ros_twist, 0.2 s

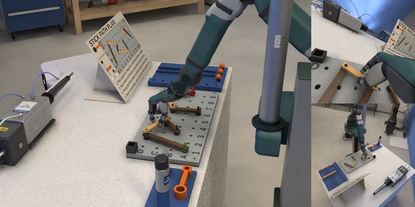R 169 555 961, -16 7 -98, 45 89 0, 5, tips 15 33 125, 16 61 126, 7 45 63. Base. Camera -1093 191 1774, 84 24 -49, 26 -97 -4

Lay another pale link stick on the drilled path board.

twist: {linear: {x: 0.001, y: -0.003, z: -0.011}, angular: {x: 0.00, y: 0.00, z: 0.00}}
gripper: {position: 0.000}
thumb: {thumb_x: 0.000, thumb_y: 0.000, thumb_z: 0.000}
index: {index_x: 0.000, index_y: 0.000, index_z: 0.000}
middle: {middle_x: 0.000, middle_y: 0.000, middle_z: 0.000}
cmd_vel: {linear: {x: 0.000, y: 0.000}, angular: {z: 0.00}}
